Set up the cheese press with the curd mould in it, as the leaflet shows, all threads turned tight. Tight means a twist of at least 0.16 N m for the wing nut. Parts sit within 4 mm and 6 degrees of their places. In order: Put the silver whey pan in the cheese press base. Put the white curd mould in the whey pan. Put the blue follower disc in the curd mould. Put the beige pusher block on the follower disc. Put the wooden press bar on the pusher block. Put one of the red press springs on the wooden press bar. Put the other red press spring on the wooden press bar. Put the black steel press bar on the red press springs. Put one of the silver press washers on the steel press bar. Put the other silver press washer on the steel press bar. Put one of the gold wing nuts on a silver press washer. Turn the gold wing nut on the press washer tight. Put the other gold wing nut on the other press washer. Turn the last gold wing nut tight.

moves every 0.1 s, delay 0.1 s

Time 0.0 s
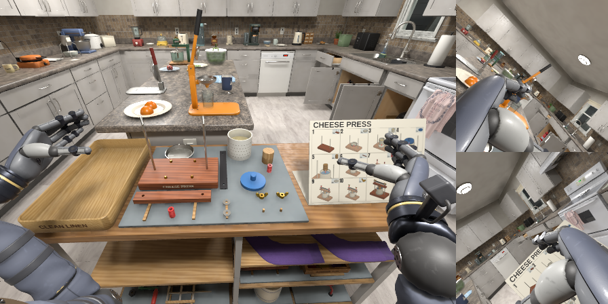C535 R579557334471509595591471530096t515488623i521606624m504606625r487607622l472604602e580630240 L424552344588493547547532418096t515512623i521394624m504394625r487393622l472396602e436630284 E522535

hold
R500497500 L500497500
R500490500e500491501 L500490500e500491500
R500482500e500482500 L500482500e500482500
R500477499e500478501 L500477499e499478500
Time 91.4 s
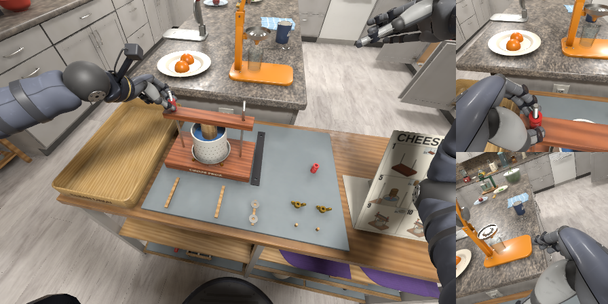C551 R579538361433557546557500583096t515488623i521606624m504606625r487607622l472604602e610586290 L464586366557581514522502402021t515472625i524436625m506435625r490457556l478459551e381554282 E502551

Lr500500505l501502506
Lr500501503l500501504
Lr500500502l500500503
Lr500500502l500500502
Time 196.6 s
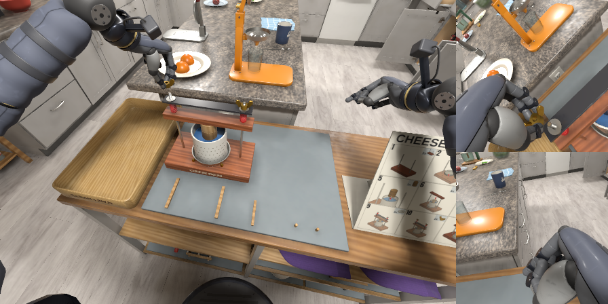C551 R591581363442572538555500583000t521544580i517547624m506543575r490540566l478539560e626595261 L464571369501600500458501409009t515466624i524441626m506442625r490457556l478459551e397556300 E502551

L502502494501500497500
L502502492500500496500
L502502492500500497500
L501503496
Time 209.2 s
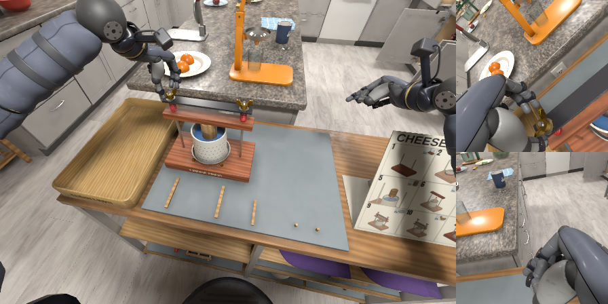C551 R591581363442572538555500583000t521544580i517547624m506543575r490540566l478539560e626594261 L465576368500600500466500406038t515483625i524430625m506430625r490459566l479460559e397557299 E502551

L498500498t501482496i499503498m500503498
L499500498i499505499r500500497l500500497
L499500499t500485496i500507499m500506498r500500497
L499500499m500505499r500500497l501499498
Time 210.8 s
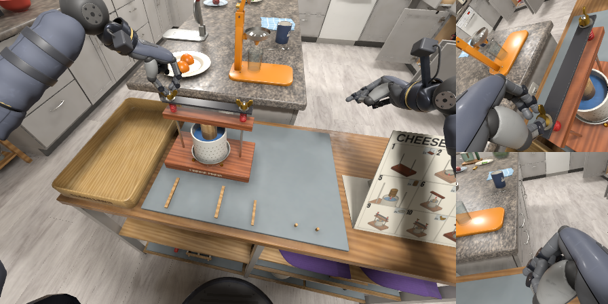C551 R591581363442572538555500583000t521544580i517547624m506543575r490540566l478539560e626594261 L464576367500600500420500439009t522462622i523438625m506439624r490458556l478458551e396559299 E502551

L500502500500517500500t493505502m500498501r500501504l501501503
L500502500500517500500t492505502i501499500r500501504l500501503
L500502499499518500500t492506502l500501503
L500502499499518500500m500499500r500501503
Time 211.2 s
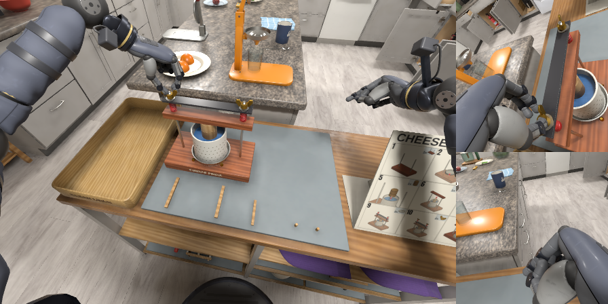C551 R591581363442572538555500583000t521544580i517547624m506543575r490540566l478539560e626594261 L465575368500600501408501461011t524463622i522437625m506437625r490459561l479460555e399558301 E502551

L500502499500516500500l501501502
L500502499500510500500r500500502
L499502498500505500500l500500502
L499502498r500500501l500500501
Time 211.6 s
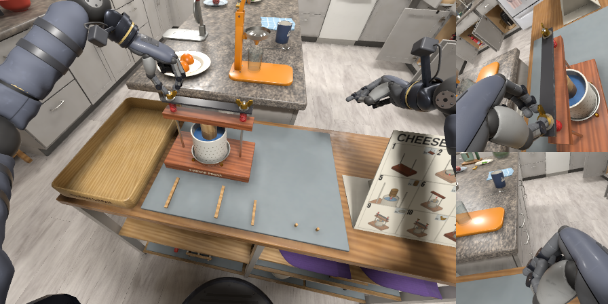C551 R591581363442572538555500583000t521544580i517547624m506543575r490540566l478539560e626594261 L465575368501600500403501478011t526463622i522437625m506436625r490460563l479461557e403558304 E502551

hold
L499502498499500501500t489507502
L499503498499493501500
L498504497500485500500r500500501
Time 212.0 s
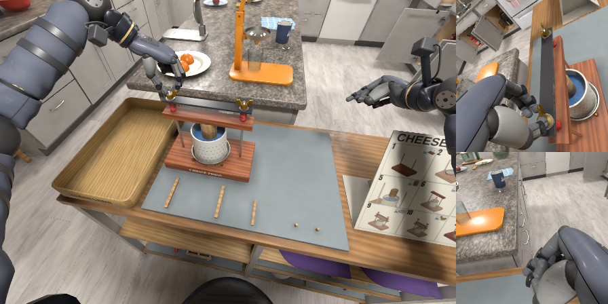C551 R591581363442572538555500583000t521544580i517547624m506543575r490540566l478539560e626594261 L465575368500600500403500476012t525463623i522437625m506436625r490460564l479461558e403558304 E502551

L498504497500482500500i502499500
L498503498500481500500
L498501499499481500500i501500500
L497497499499482500500l500500501
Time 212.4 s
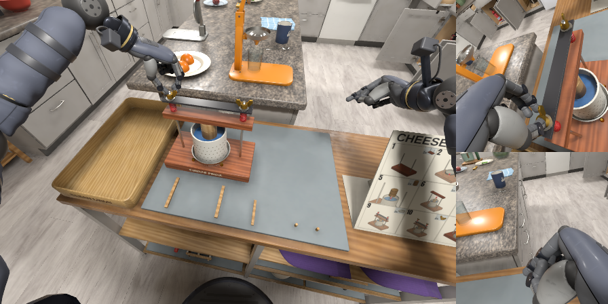C551 R591581363442572538555500583000t521544580i517547624m506543575r490540566l478539560e626594261 L465575367500600500413500451011t520463623i523436625m506436625r490460565l479461558e399559301 E502551

L497492500500485500500
L499488500501489500500t498501500
L501491499t499500500i500499500
L501496499t500501500m500499500r500500501l501500501
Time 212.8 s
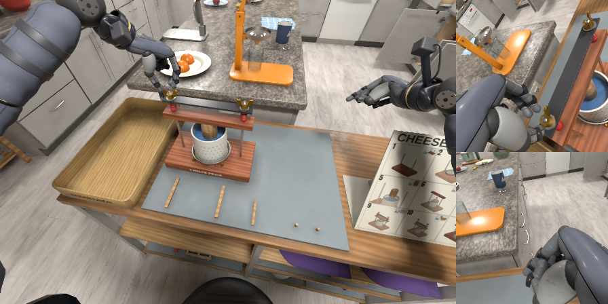C551 R591581363442572538555500583000t521544580i517547624m506543575r490540566l478539560e626594261 L464572367500600500424500434018t515470624i523437625m506436625r490460565l478461559e397557299 E502551

hold
hold
L500504501
L501508501
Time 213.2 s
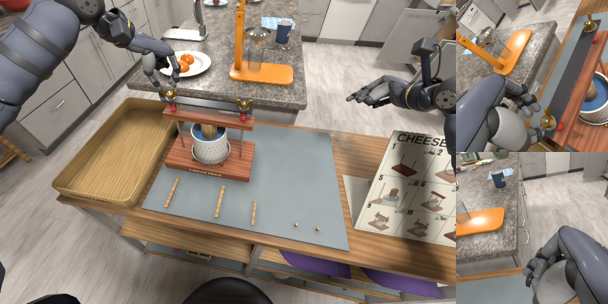C551 R591581363442572538555500583000t521544580i517547624m506543575r490540566l478539560e626594261 L464572367500600500424500435020t515471624i523436625m506436625r490460566l479461560e397556299 E502551

L501509500500501500500
L500508500500503500500
L499505500500505500500e499500499
L500504500500506500500e500499500
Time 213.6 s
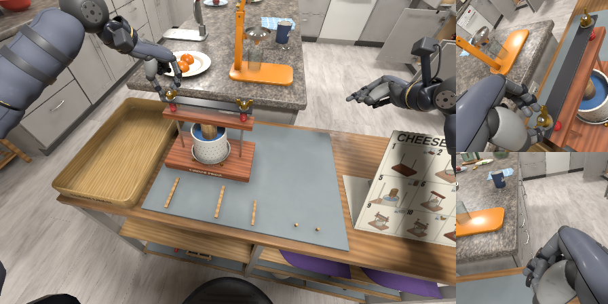C551 R591581363442572538555500583000t521544580i517547624m506543575r490540566l478539560e626594261 L464575367500600500422500437020t515471624i523436625m506436625r490460566l479461560e396558299 E502551

L500502500500506500500
L501501501500506499500
L500500501500504499500
L500500500
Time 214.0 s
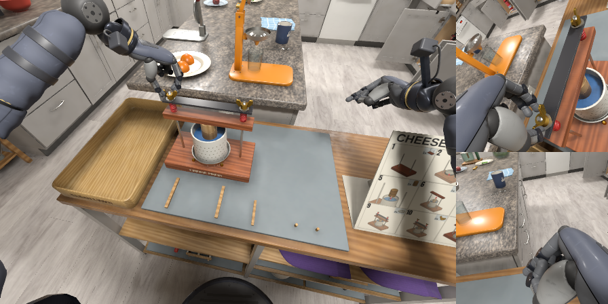C551 R591581363442572538555500583000t521544580i517547624m506543575r490540566l478539560e626594261 L464576367501600500417501444021t516472625i523436625m506436625r490460566l479461560e397558299 E502551

Lt499499500
hold
L500501500500501500500t499498500
L500501500500506500500
L500502501500511500500t498498499
L501502501500513501500
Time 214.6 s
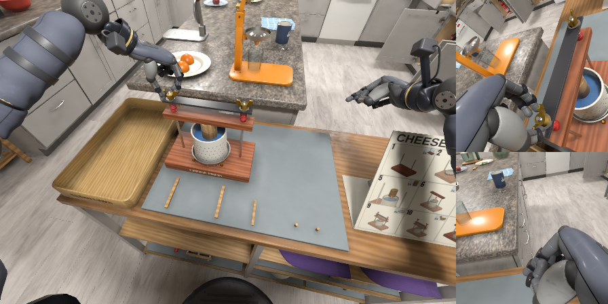C551 R591581363442572538555500583000t521544580i517547624m506543575r490540566l478539560e626594261 L465576367501600500415501448021t516471625i523436625m506436625r490460566l479461560e397559300 E502551

L501501501500514501500
L501501501500513500500
L501501500500512500500i501501500
L501501500500512500500t494496499
